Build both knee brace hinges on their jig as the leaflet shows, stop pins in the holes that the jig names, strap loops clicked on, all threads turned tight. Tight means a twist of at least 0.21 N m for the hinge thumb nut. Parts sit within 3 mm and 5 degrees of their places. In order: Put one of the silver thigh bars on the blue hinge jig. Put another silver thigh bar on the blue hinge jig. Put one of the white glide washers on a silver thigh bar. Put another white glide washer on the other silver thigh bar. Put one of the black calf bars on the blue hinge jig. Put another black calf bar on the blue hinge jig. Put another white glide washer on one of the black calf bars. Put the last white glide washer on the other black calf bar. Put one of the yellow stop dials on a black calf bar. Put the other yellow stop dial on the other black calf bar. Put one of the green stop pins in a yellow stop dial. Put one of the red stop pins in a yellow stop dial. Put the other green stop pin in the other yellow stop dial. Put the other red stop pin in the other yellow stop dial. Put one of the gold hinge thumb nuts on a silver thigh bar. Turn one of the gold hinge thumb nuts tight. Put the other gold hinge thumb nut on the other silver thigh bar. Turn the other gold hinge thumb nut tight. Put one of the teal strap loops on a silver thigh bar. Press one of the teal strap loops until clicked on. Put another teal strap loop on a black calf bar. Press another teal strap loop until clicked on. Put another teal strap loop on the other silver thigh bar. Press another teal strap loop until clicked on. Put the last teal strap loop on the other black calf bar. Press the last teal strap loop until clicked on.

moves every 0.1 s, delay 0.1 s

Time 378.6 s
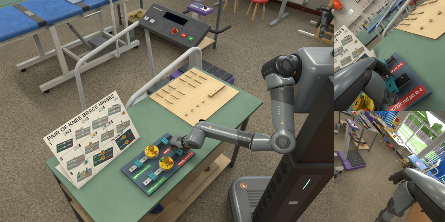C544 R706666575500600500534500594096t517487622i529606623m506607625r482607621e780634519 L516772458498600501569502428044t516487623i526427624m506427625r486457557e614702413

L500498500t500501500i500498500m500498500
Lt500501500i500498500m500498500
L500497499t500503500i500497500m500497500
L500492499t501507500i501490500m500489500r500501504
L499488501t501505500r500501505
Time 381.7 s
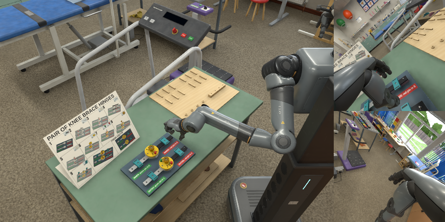C544 R706666575500600500534500594096t517487622i529606623m506607625r482607621e780634519 L511747471492599508570512430061t517492623i527415624m506414625r487460567e612700412

L511486553500492500500e498527524
L513495557500491500500
L513499558500491500500
L512500556500491500500e484518522
L511500554500491501500e472505509
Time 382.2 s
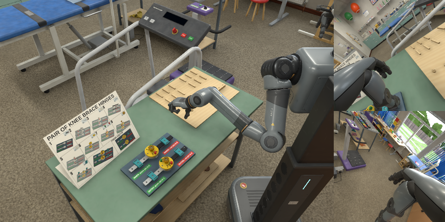C544 R706666575500600500534500594096t517487622i529606623m506607625r482607621e780634519 L518742500491599507581511442062t517493623i527415624m506414625r487460567e611713425

L510501548500492501500e468501507
L509501541500494500500e470502510
L507502530e481504512
L505502520501498500500e492506511
L502502509e498504507
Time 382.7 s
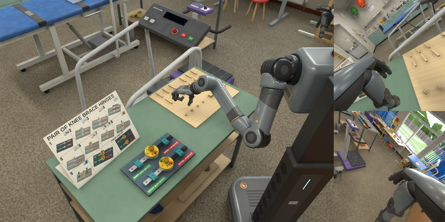C544 R706666575500600500534500594096t517487622i529606623m506607625r482607621e780634519 L523742521490599505586512451062t517493623i527415624m506414625r487460567e596716432

L501501502500500500500
hold
hold
hold
hold
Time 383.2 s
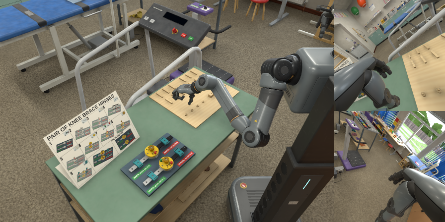C544 R706666575500600500534500594096t517487622i529606623m506607625r482607621e780634519 L524742524490599506587512452062t517493623i527415624m506414625r487460567e596717433

hold
hold
hold
hold
hold
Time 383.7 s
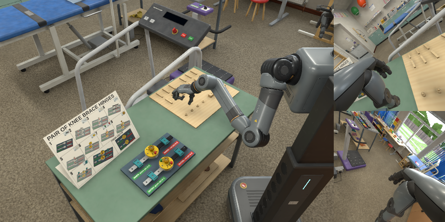C544 R706666575500600500534500594096t517487622i529606623m506607625r482607621e780634519 L524742524490599506587512452062t517493623i527415624m506414625r487460567e596717433

hold
hold
hold
hold
hold
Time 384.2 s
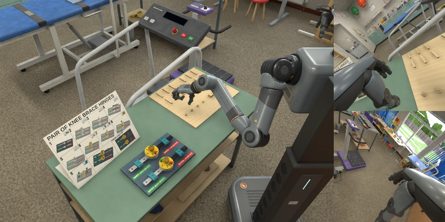C544 R706666575500600500534500594096t517487622i529606623m506607625r482607621e780634519 L524742524490599506587512452062t517493623i527415624m506414625r487460567e596717433

done
